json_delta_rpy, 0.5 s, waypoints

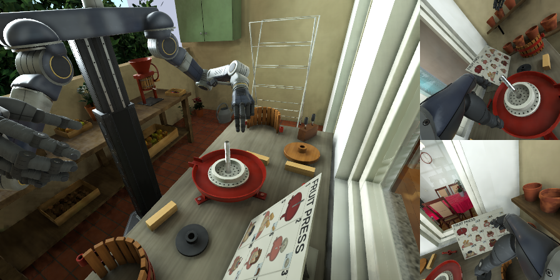R 503 -291 424, 28 73 -62, 94 -35 1, 96, tips 15 -12 123, 21 106 124, 4 106 125, -13 107 122, -28 104 102. L 471 200 216, 23 -26 -94, -60 72 -34, 87, tips 15 1 126, 23 -99 126, 6 -102 126, -10 -40 65, -21 -39 59. Base. Camera 841 -332 563, -60 60 -53, 74 66 -8

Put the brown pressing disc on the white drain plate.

{"right": {"position": {"x": 0.0, "y": -0.1, "z": 0.0}}, "left": {"position": {"x": 27.7, "y": 43.6, "z": 0.8}, "rotation": {"roll": -0.9, "pitch": 4.8, "yaw": 21.0}, "grip": 0.83, "thumb": {"thumb_x": -0.9, "thumb_y": 1.0, "thumb_z": -0.9}, "index": {"index_x": 1.0, "index_y": 0.8, "index_z": -0.5}, "middle": {"middle_x": 0.0, "middle_y": 4.5, "middle_z": -0.6}, "ring": {"ring_x": 0.0, "ring_y": 0.1, "ring_z": 1.7}, "little": {"little_x": 0.8, "little_y": 0.0, "little_z": 0.7}}}
